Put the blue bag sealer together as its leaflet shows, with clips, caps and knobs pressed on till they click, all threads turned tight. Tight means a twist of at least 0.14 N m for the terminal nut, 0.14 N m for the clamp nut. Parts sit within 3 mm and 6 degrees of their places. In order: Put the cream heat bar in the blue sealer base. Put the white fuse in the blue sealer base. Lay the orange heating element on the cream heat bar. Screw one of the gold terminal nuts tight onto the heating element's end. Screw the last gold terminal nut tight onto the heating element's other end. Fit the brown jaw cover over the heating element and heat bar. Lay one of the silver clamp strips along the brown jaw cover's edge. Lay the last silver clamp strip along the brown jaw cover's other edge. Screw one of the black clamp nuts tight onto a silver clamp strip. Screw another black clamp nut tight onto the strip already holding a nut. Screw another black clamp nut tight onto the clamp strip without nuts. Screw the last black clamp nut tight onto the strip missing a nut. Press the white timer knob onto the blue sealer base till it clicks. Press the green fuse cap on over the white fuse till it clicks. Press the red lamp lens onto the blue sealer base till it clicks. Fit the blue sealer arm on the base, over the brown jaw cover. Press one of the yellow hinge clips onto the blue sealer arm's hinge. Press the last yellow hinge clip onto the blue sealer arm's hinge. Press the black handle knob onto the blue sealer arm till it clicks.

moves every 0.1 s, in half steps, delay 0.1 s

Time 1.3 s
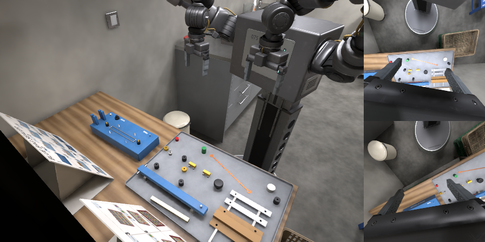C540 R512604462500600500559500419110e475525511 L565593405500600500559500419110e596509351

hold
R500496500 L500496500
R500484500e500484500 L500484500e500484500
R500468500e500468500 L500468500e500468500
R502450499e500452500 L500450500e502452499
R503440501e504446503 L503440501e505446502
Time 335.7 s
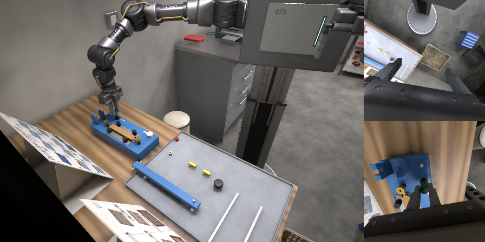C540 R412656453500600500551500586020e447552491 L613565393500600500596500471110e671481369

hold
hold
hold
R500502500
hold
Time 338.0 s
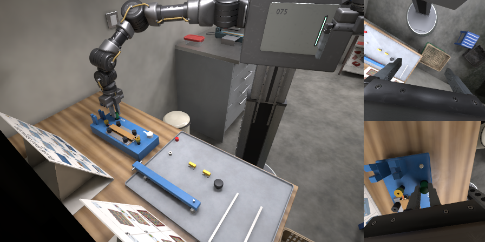C540 R412659453499600500551500586020e447553488 L614565393500600500596500471110e671481369

R500506500
R500500500
R500496500
hold
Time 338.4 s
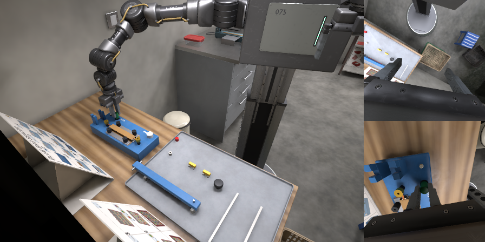C540 R412659453500600500551500586020e447553489 L613565393500600500596500471110e671481369

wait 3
R500498500500500500510
R500500500
hold
hold
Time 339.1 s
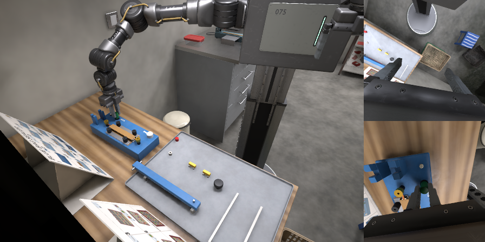C540 R412659453500600500551500586020e447553489 L613565393500600500596500471110e671481369

hold
hold
hold
hold
R500482500
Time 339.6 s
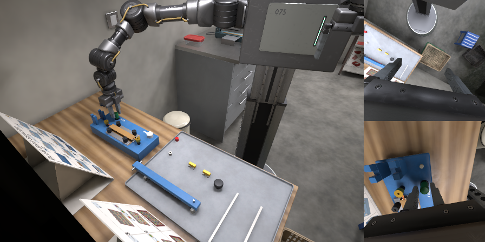C540 R412659453500600500551500586030e447553489 L613565393500600500596500471110e671481369

R504466498
R522460491500502500503
R549468482
R582484472500504500500
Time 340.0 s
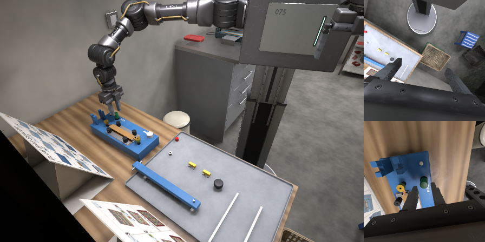C540 R414654452500600500552500586033e447552492 L613565393500600500596500471110e671481369

R608496461500504500500
R623508455500506500500
R626514452
R626520452499504498500
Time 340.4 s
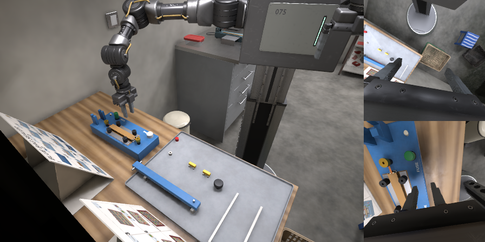C540 R433653445499600500554500584033e448551495 L613565393500600500596500471110e671481369

R627524454501506497500
R625528455501506497500
R625530455499506498500e492514421
R625532455499504498500
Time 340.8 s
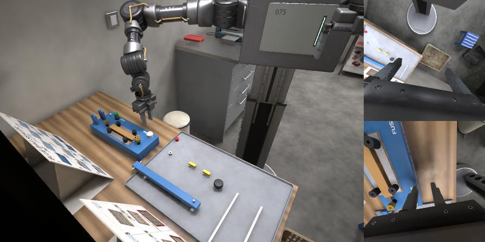C540 R457658436500600500557500582033e447553487 L613565393500600500596500471110e671481369

R621534455500504500500
R616540459502504499500
R604542463499504498500
R581542470499504498500
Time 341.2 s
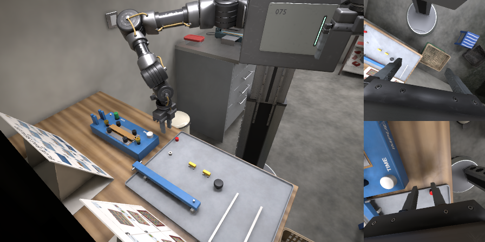C540 R479665428500600500559500581033e446558469 L613565393500600500596500471110e671481369

R555538481
R527524491
hold
hold
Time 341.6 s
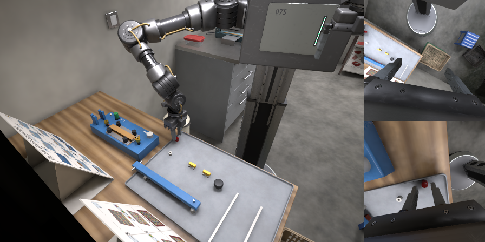C540 R488671425500600500560500580033e449565456 L613565393500600500596500471110e671481369

hold
hold
R502506499
R503514501e504504489
R503524501
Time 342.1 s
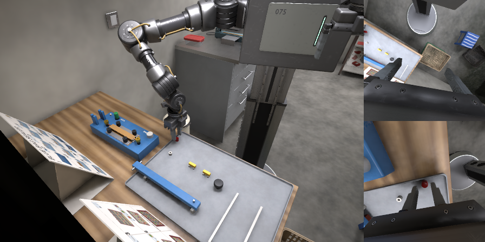C540 R488671425500600500560500580033e449565456 L613565393500600500596500471110e671481369

R501528502
R502522499
hold
hold
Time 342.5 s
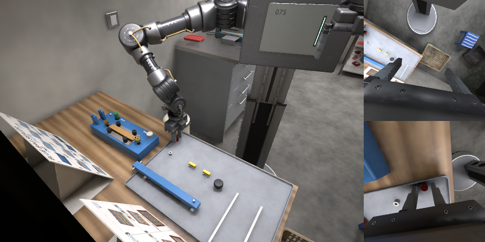C540 R489676425500600500560500580033e450567454 L613565393500600500596500471110e671481369

R500498500500500500467
hold
hold
hold
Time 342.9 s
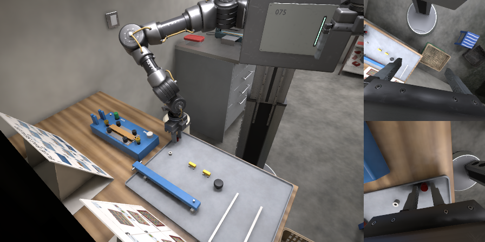C540 R489676425500600500560500580023e450567454 L613565393500600500596500471110e671481369

hold
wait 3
R501486502
R496472502
R479456508500492500500
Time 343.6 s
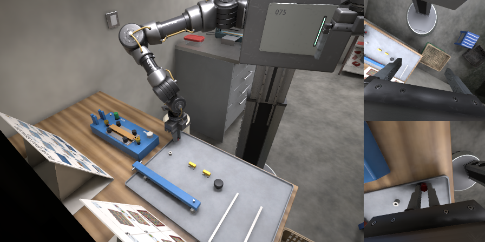C540 R489675425500600500560500580017e450567454 L613565393500600500596500471110e671481369

R456450520500482500500
R424444532500468500500
R398442543500458500500
R381446549500452500500
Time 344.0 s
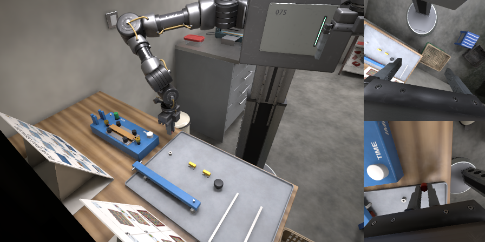C540 R479665429500600500549500587017e447560464 L613565393500600500596500471110e671481369

R376450552500450500500
R372456553501448502500
R372458553499446503500
R371464552499446503500
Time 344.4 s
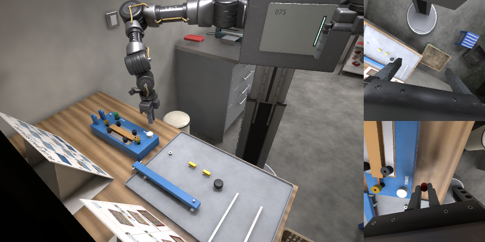C540 R456656438501600500518500598017e447553486 L613565393500600500596500471110e671481369

R370468553500446500500
R370474553501446502500
R368478553501446502500
R369488555501446502500
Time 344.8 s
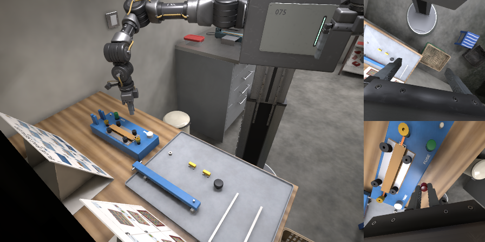C540 R432650449501600500484500599017e449551498 L613565393500600500596500471110e671481369

R371498552501446502500
R385514547499452503500
R406530536499460503500
R435544526501472502500
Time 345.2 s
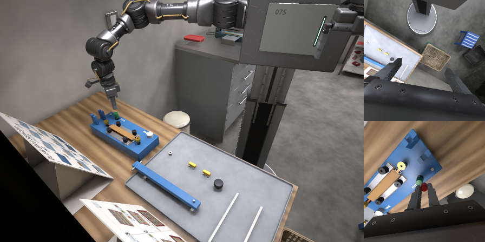C540 R409650458501600499453501588017e448551496 L613565393500600500596500471110e671481369

R461552515501482502500e492514453
R483544506
R494530501
R500516500
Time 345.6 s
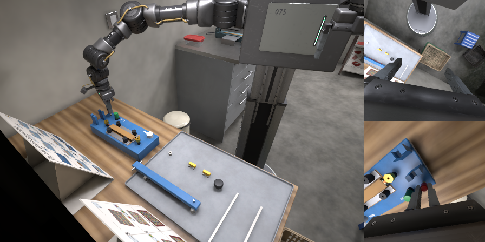C540 R402659461501600500444501583017e447554487 L613565393500600500596500471110e671481369

hold
hold
R502500499
hold
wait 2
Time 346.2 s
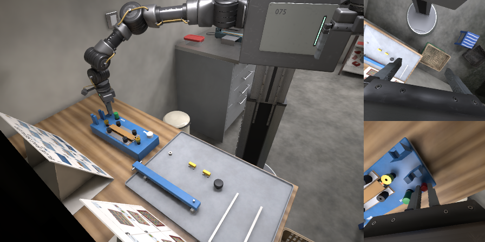C540 R402660461500600500444500583017e447555486 L613565393500600500596500471110e671481369

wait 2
R500502500
hold
R503506501
R503508501
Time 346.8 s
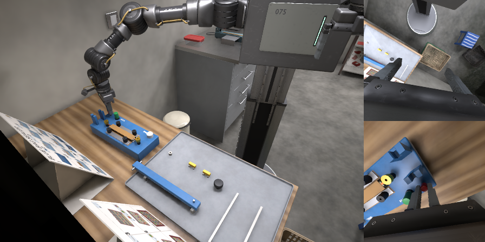C540 R402661461500600500444500583017e447555486 L613565393500600500596500471110e671481369

R501512502
R500510500
R500508500
hold
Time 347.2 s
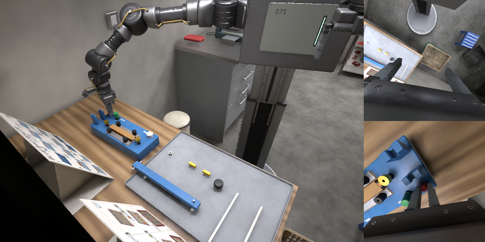C540 R402663461500600500444500583017e447555485 L613565393500600500596500471110e671481369

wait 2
R500502500
R500506500
R500510500
R500512500
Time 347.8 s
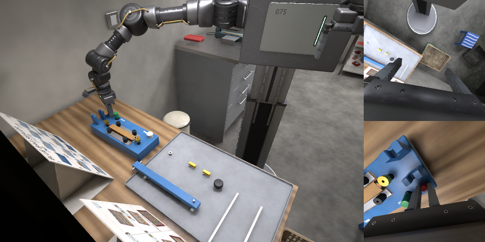C540 R402663461500600500444500583017e447556485 L613565393500600500596500471110e671481369

R500516500
R500518500
R500518500
hold
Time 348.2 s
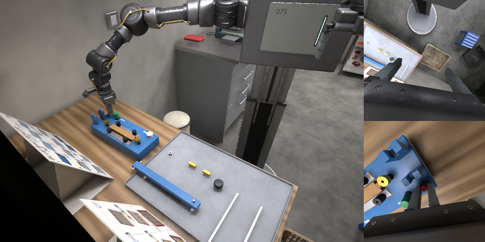C540 R402663461500600500444500583017e447556485 L614565393500600500596500471110e671481369

R500512500
R500506500
R500500500
R500496500
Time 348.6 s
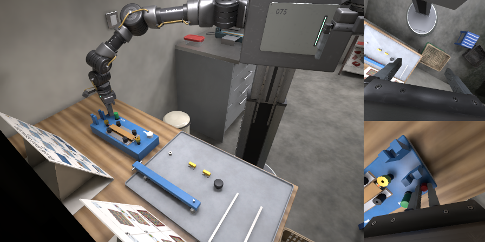C540 R402663461500600500444500583017e447556485 L613565393500600500596500471110e671481369

hold
hold
hold
hold
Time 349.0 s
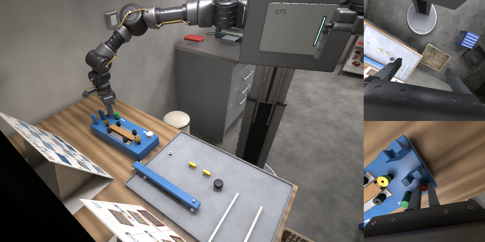C540 R402663461500600500444500583017e447556485 L613565393500600500596500471110e671481369

R500500500500498500510
hold
hold
hold
hold
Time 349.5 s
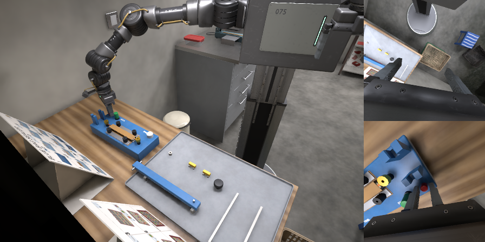C540 R402663461500600500444501583027e447556485 L613565393500600500596500471110e671481369

hold
hold
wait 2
R502484499
R500470500
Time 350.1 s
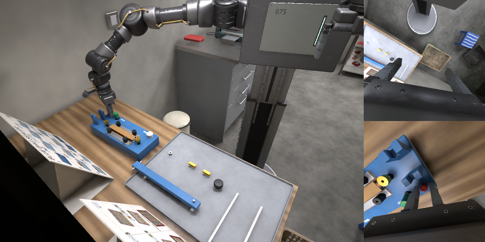C540 R402663461500600500444500583027e447556485 L613565393500600500596500471110e671481369

R500456500
R503452496500502500517
R519454475500510500500
R537462450500518500500
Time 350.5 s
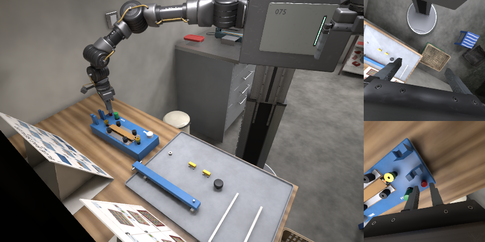C540 R402656461500600500444500583027e447553488 L613565393500600500596500471110e671481369

R559476418500530500500
R574486398502536499500
R584492383500542500500
R586496382500542500500
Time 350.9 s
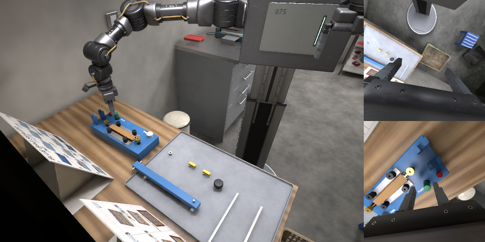C540 R411651448500600500458500591044e447552488 L613565393500600500596500471110e671481369

R587500384500544500500
R588504381501544497500e497502414
R586506382499544498500e499500406
R586506382499544498500e504506402
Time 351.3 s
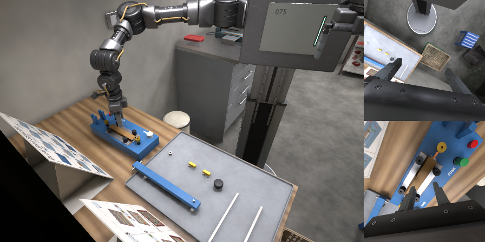C540 R427651426500600500485500599044e446552476 L613565393500600500596500471110e671481369

R588508381500544500500
R585510385500544500500
R586512382500544500500
R586514382500544500500
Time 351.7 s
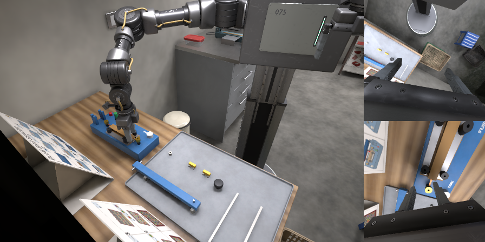C540 R443652404500600500513500599044e447554457 L613565393500600500596500471110e671481369

R586516382499542498500
R584518383499542498500
R581522390500540500500e557524386
R575526397500538500500
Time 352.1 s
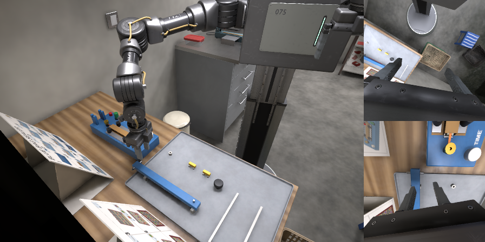C540 R459655382500600500540500592044e454559436 L613565393500600500596500471110e671481369

R560528420498530501500
R540528446498520501500
R520520474498510501500
R506510490500504500500
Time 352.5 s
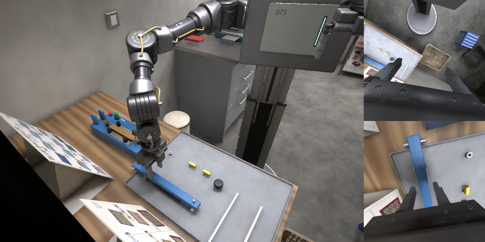C540 R471661366500600500558500582044e464564420 L613565393500600500596500471110e671481369

hold
hold
hold
R495502503
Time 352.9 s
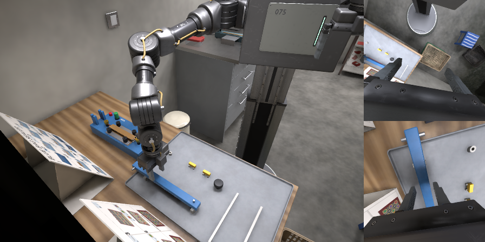C540 R472662365500600500559500581044e466565418 L613565393500600500596500471110e671481369

R490506507
R487510509500502500500
R487512509
R492518506
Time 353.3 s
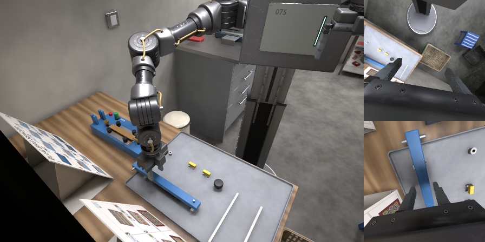C540 R470663366500600500559500580044e465565419 L613565393500600500596500471110e671481369

R497524504
R501528502
R500530500
R500530500
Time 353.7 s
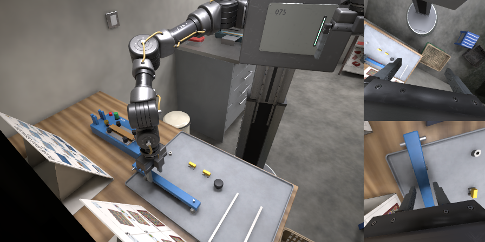C540 R469667366500600500560500580044e466568419 L613565393500600500596500471110e671481369

R500528500
R500518500
hold
hold
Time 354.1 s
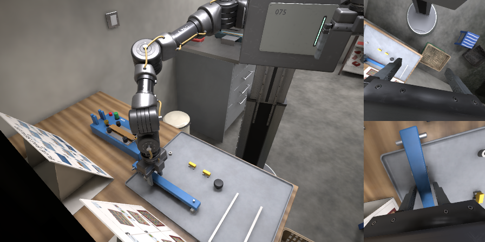C540 R469672367500600500560500580044e467571419 L613565393500600500596500471110e671481369

R500500500500500500460
R500500500500500500460
R500500500500500500460
R500500500500500500470
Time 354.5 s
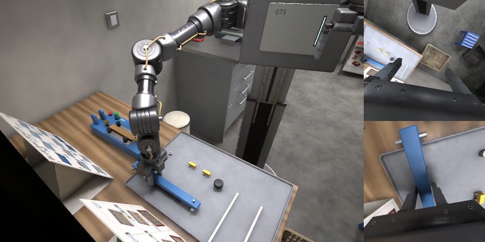C540 R469672366500600500560500580030e468571418 L613565393500600500596500471110e671481369

hold
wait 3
R500480500
R498458501
R486440507
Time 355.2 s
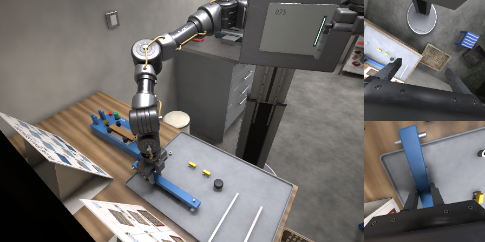C540 R469671367500600500560500580030e467571419 L613565393500600500596500471110e671481369

R471434522
R444436544
R423438559e450454566
R407448574e450458579
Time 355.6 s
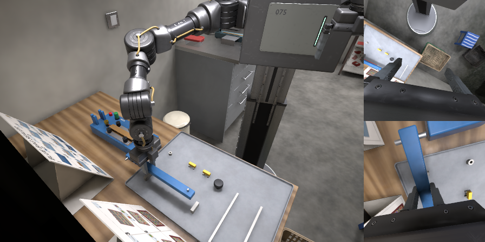C540 R462659371500600500560500580030e462564424 L613565393500600500596500471110e671481369

R402452581e453464580
R403460587e458470586
R403462592e464470588
R408466596500498500500
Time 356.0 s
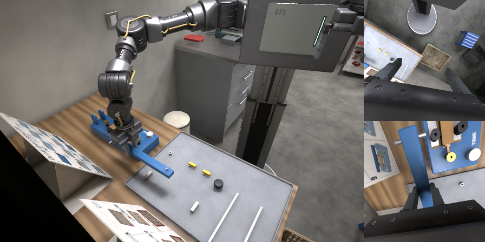C540 R444651387500600500560500580030e453557439 L613565393500600500596500471110e671481369

R411468599
R414474604
R416478605
R419480610
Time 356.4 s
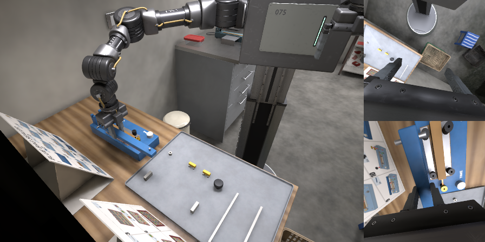C540 R427646405500600500559500581030e448553455 L613565393500600500596500471110e671481369

R425484612
R433490610500500500500
R442496601
R456506581
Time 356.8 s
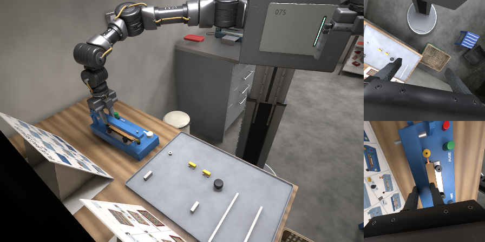C540 R413643426500600500559500581030e446551470 L613565393500600500596500471110e671481369

R471516557
R485522532
R495522512
R501522502
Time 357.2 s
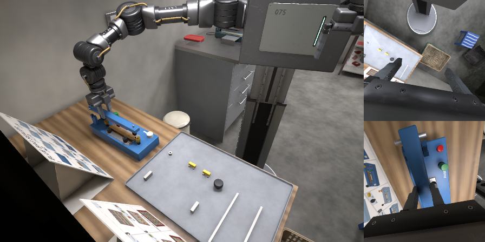C540 R408647436500600500559500581030e446552477 L613565393500600500596500471110e671481369

R502520499
R502512499
R502504499
hold
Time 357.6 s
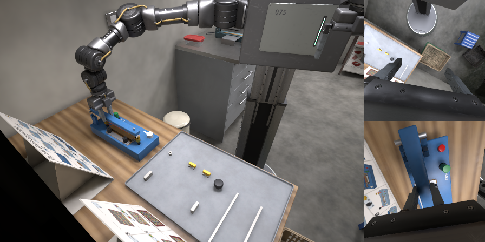C540 R408650436500600500559500581030e446554476 L613565393500600500596500471110e671481369

hold
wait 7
R503478501
R504460500497498499500
R509450495496498497500
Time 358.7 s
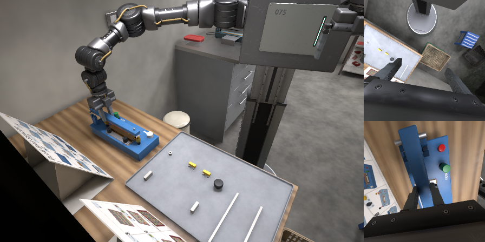C540 R408650436500600501559499581030e446554476 L613565393500600500596500471110e671481369

R516458492496500496500
R521484487496500496500
R520510486494500496500
R513528491
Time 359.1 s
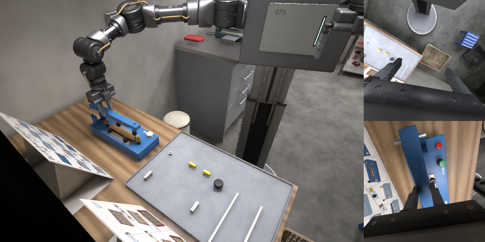C540 R410642435502600498558501581030e446551479 L613565393500600500596500471110e671481369

R504526496
R502524499
R502518499
R503512501
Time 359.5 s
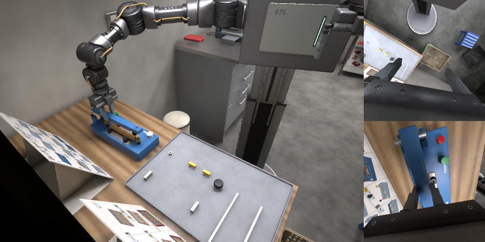C540 R412648433503600496558502581030e446553479 L613565393500600500596500471110e671481369

hold
R501500502
hold
hold
R502498499
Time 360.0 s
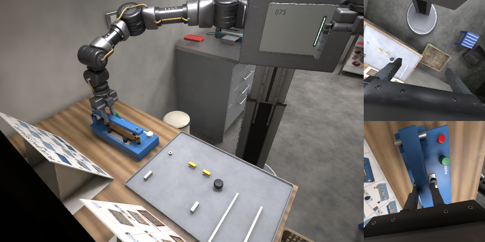C540 R412650434502600496558502581030e446553478 L613565393500600500596500471110e671481369

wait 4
R500498500
R500502500
R502504499e496496493
R502508499
